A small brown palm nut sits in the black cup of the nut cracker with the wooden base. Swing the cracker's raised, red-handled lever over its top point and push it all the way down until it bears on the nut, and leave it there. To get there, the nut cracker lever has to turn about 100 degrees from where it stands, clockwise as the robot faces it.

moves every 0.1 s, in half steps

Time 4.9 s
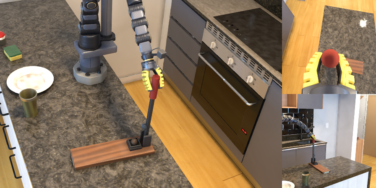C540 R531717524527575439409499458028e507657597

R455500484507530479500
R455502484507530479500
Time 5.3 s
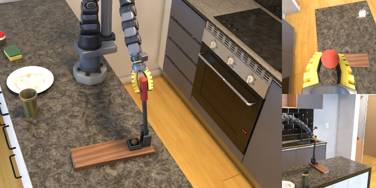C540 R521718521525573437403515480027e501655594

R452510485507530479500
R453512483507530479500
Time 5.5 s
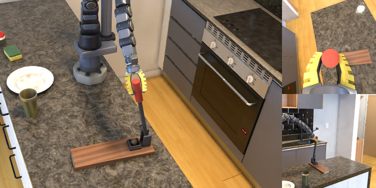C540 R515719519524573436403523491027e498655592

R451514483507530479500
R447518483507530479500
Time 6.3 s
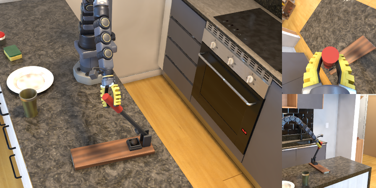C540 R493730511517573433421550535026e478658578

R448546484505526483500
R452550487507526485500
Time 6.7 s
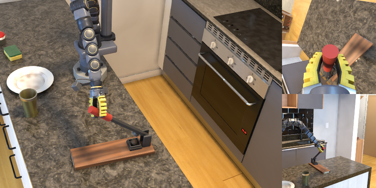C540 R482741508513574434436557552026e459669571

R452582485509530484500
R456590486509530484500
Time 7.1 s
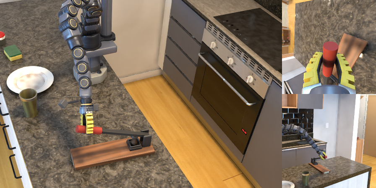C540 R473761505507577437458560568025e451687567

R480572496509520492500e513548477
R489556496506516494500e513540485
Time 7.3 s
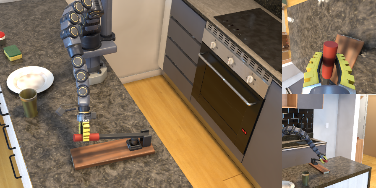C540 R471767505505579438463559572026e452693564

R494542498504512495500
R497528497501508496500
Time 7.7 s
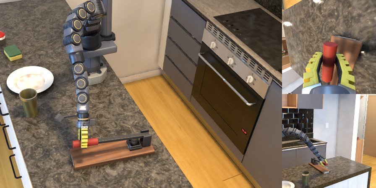C540 R469776504503580440471558576026e455698563

hold
hold
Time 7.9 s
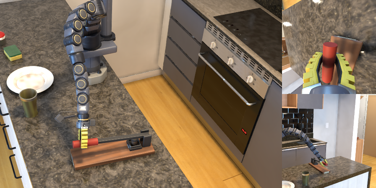C540 R469776504503580440471558576026e455698562

R499506504501500498531
hold
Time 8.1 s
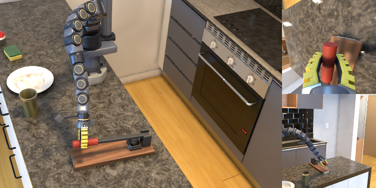C540 R469776504503580440472558576032e455698563

hold
hold
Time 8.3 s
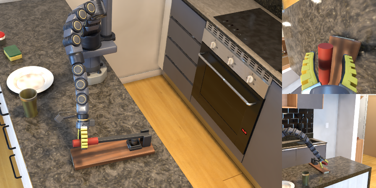C540 R469777504503580440472558576059e454699563

R503492503500500500512
R502476513
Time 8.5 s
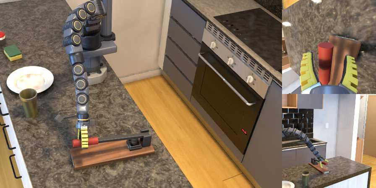C540 R469776505503580440472558577071e454698563

R500456527500500500517e472458516
R500430542e461438530
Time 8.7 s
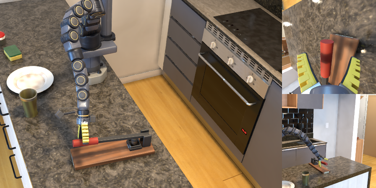C540 R469773506503580440472558577077e451694565

R498416547
R500414540
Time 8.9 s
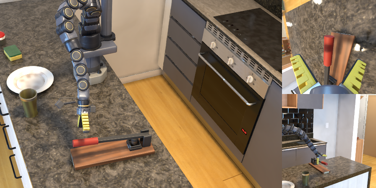C540 R469763513503580440472558576088e447687570

R496426532e480442538
R499446523e484462531
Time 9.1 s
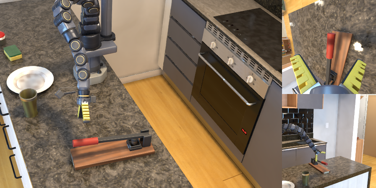C540 R469755516503580440472558576088e445681574

R499464510
R499484504
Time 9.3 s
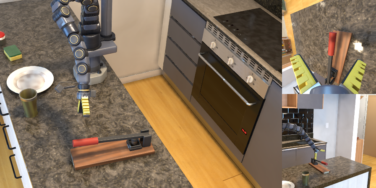C540 R469751518503580440472558577088e444678576

hold
hold
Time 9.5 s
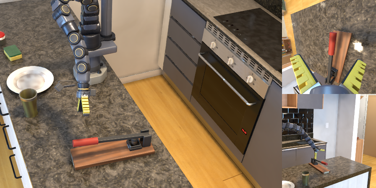C540 R468750518503580441472558577088e444677576

hold
hold
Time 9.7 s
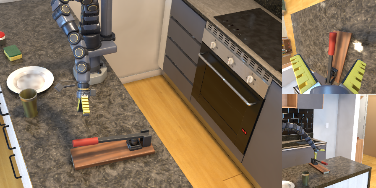C540 R468750518503580441472558577088e444677576

hold
hold
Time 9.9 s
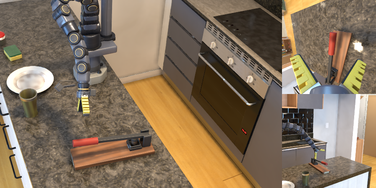C540 R469750518503580441472558577088e444677576

hold
hold
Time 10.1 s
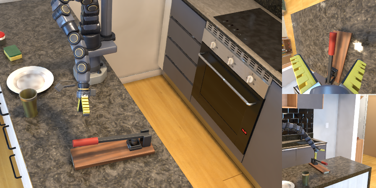C540 R469750518503580440472558577088e444677576

done
